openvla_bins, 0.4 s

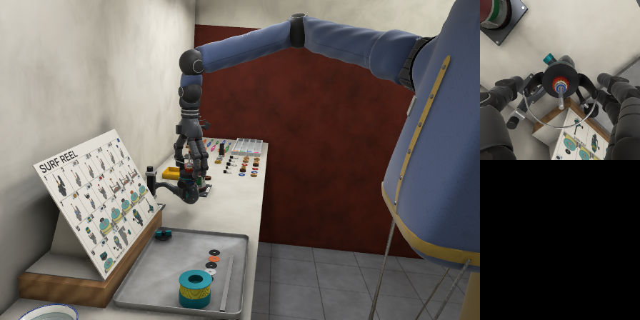R -183 23 1343, -6 96 27, 62 25 -75, 120, tips 0 -72 177, 15 71 178, -15 71 178. Base. Camera 578, 7 -96 -27

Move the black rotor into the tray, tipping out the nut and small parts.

128 129 128 128 128 128 181 128 135 128 128 122 128 128 121 128 128 128 128
